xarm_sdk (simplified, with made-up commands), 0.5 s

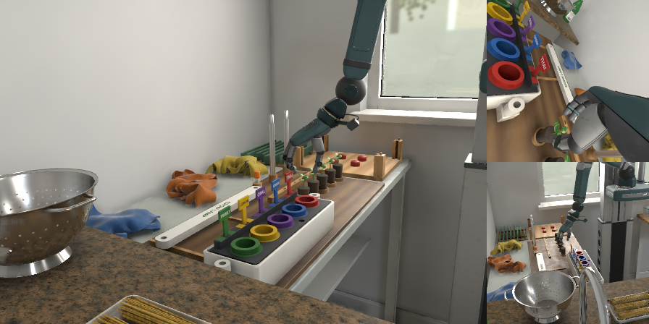R 249 -485 127, -13 -9 -99, 54 -84 0, 42, tips 15 18 124, 21 75 125, 4 75 125. Base. Camera 1188 -27 427, -79 -56 -26, -57 82 -4
arm.set_servo_cartesian([249.3, -484.9, 126.8, 179.9, 9.1, 32.5])
arm.set_gripper_position(375)
arm.move_thumb(15.1, 17.7, 124.4)
arm.move_index(21.4, 75.3, 125.3)
arm.move_middle(3.9, 75.0, 125.5)
base.move(0.0, 0.0, 0.0)

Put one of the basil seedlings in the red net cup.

arm.set_servo_cartesian([237.8, -492.8, 117.8, 180.0, 10.1, 32.2])
arm.move_thumb(15.3, 17.1, 124.2)
arm.move_index(21.4, 75.4, 125.3)
arm.move_middle(3.9, 74.9, 125.5)
